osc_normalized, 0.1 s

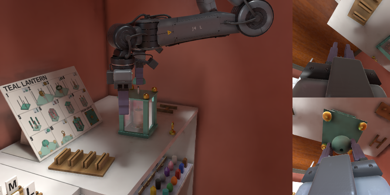R 229 -104 234, 0 0 -100, 26 -97 0, 56. L 201 290 244, 0 0 -100, 22 -98 0, 24. Base. Camera 14 1056 522, 15 -94 -30, -99 -16 0

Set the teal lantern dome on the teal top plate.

[0.012, -0.004, -0.025, 0.000, 0.000, 0.000, 0.00, 0.000, 0.000, 0.000, 0.000, 0.000, 0.000, 0.49, 0.000, 0.000, 0.000]
